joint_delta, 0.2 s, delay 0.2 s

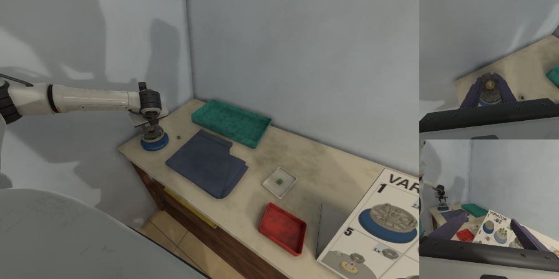R joints 166 28 77 133 -130 -112 2, 207 -379 349, 84 53 -13, 53 -85 2, 128. L joints 100 69 -116 106 -133 83 107, 502 520 114, 32 59 -74, 88 -48 0, 42. Torso joints 356. Base. Head 26 44. Camera 144 36 529, 65 31 -69, 44 -90 0

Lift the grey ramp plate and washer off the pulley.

L472491494491483481522495 B500500500
